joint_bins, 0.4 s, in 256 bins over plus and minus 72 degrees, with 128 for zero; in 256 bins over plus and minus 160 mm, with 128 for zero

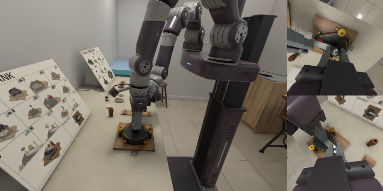R joints -52 48 48 67 1 -33 -1, 407 249 82, 48 60 -64, 78 -62 1, 12. L joints 23 38 37 90 1 15 166, 404 332 77, 1 0 -100, -16 99 0, 33. Torso joints 844. Base. Camera 407 800 387, -5 -92 -38, -100 2 7

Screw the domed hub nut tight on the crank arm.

128 128 128 128 128 128 128 33 128 128 128 127 128 129 67 1 128 128 128 128
